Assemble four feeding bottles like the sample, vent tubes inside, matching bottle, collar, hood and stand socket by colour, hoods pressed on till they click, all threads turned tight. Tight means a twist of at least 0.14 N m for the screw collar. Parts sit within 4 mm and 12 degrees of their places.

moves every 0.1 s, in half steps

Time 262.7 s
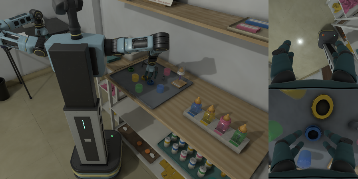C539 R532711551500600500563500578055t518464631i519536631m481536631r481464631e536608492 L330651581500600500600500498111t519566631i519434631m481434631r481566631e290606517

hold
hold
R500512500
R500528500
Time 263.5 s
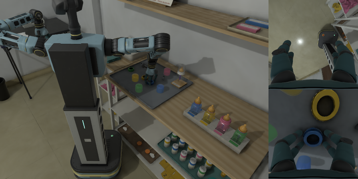C539 R532718551500600500563500578055t518464631i519536631m481536631r481464631e538610496 L330651581500600500600500498111t519566631i519434631m481434631r481566631e290606517

hold
hold
hold
Rt500505500i500495500m500495500r500505500
hold
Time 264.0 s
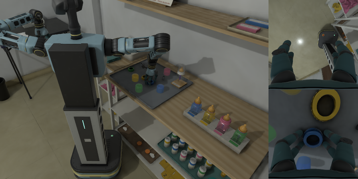C539 R532719551500600500563500578051t518466631i519534631m481534631r481466631e538611496 L330652581500600500600500498111t519566631i519434631m481434631r481566631e290606517

Rt500505500i500495500m500495500r500505500
Rt500505500i500495500m500495500r500505500
Rt500505500i500495500m500495500r500505500
Rt500505500i500495500m500495500r500505500
Rt500503499r500504499
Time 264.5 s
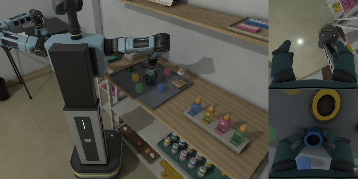C539 R532719551500600500563500578042t519471631i519530631m481530631r481471631e538611496 L330652581500600500600500498111t519566631i519434631m481434631r481566631e290606517

Rt500508498i500487497m500487497r500513497
Rt500514496i500478494m500479494r500521494
Rt500515495i500476492m500476492r500523492
Rt500515496m500477493r500522493
hold
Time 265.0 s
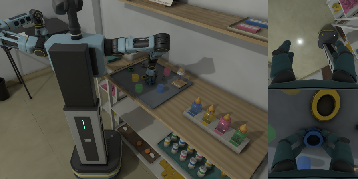C539 R532719551500600500563500578038t519474630i519528631m481528631r481473631e538611496 L330652581500600500600500498111t519566631i519434631m481434631r481566631e290606517

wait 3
R499500497
hold
hold
R501478496498494499500
R509456492498486499500
R531430483500476500500e474466451
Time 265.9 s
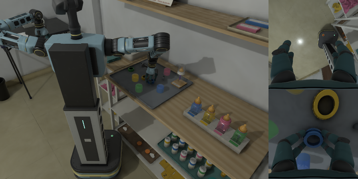C539 R533714550500600500559500581038t519474630i519528631m481528631r481473631e537609494 L330652581500600500600500498111t519566631i519434631m481434631r481566631e290606517

R556420470500466500500e464458436
R582422455500462500500e460464435
R600434444500460500500
R611446435500460500500
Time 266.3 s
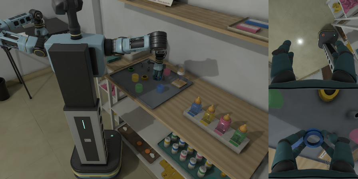C539 R547702543500600500540500592038t519474630i519528631m481528631r481473631e531603484 L330652581500600500600500498111t519566631i519434631m481434631r481566631e290606517

R615454430500458500500
R613458425500458500500
R608458419498458499500
R602458411498458499500
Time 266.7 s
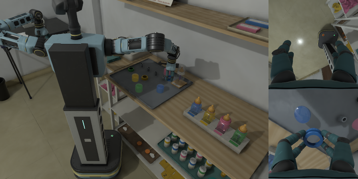C539 R566694530500600500516500599038t519474630i519528631m481528631r481473631e526602477 L330651581500600500600500498111t519566631i519434631m481434631r481566631e290606517

R596458405499458497500
R590456399501458498500
R581458394501460498500
R573456387498460499500
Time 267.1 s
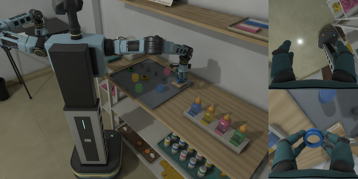C539 R582687513500600501492499600038t519474630i519528631m481528631r481473631e523604472 L330651581500600500600500498111t519566631i519434631m481434631r481566631e290606517

R563458384498458499500
R554458379498458499500
R547460374499458497500
R540460370499460497500
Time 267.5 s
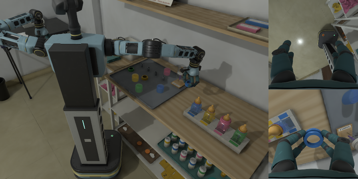C539 R591680492500600501468499595038t519474630i519528631m481528631r481473631e521607468 L330651581500600500600500498111t519566631i519434631m481434631r481566631e290606517

R534460368499460497500
R529464371496458499500
R525470378496458499500
R520484399496458499500
